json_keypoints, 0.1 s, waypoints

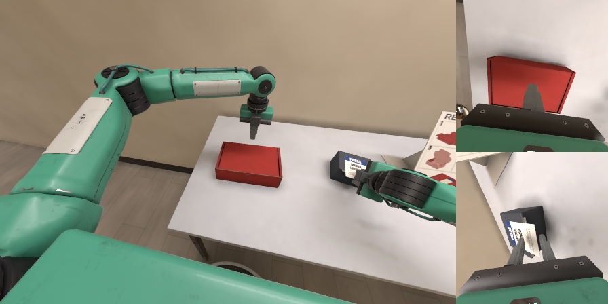R 544 -381 82, 69 -16 -71, -69 17 -71, 32. L 612 16 153, 0 0 -100, 3 -100 0, 0. Base. Camera 134 15 542, 68 15 -72, 21 -98 0
{"right": {"points": [461.3, -361.4, 166.9, 561.6, -385.5, 100.2, 525.9, -376.6, 63.5]}, "left": {"points": [612.0, 16.8, 273.2, 611.8, 6.3, 153.3, 611.2, 26.3, 153.2]}, "base": [0.0, 0.0, 0.000]}

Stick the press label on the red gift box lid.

{"right": {"points": [464.5, -362.1, 172.8, 564.7, -386.6, 106.3, 529.1, -377.5, 69.6]}, "left": {"points": [612.3, 18.0, 273.1, 612.0, 6.3, 153.2, 611.5, 26.5, 153.0]}, "base": [0.0, 0.1, -0.001]}
